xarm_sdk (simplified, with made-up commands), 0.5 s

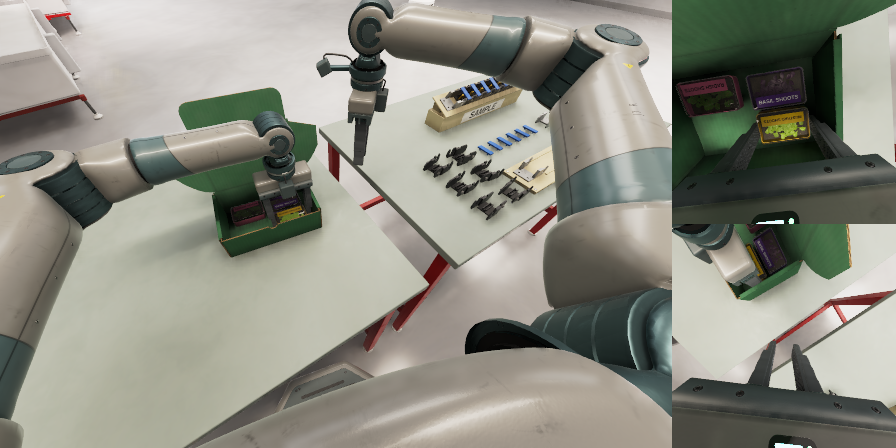R 593 -244 177, 0 0 -100, 85 -53 0, 30. L 578 -44 23, 0 0 -100, 8 -100 0, 87. Base. Camera 127 -25 554, 58 -19 -79, -32 -95 0
right.set_servo_cartesian([592.6, -244.1, 176.5, -179.8, 0.1, 58.1])
right.set_gripper_position(198)
left.set_servo_cartesian([577.9, -44.1, 23.0, -179.8, 0.0, 4.3])
left.set_gripper_position(580)
base.move(0.0, 0.0, 0.0)

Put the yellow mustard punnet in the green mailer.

right.set_servo_cartesian([592.8, -244.4, 176.4, -179.8, 0.2, 58.1])
left.set_servo_cartesian([577.4, -41.6, 66.6, -179.7, 0.0, 4.3])
left.set_gripper_position(679)
base.move(-0.1, -0.1, 0.0)
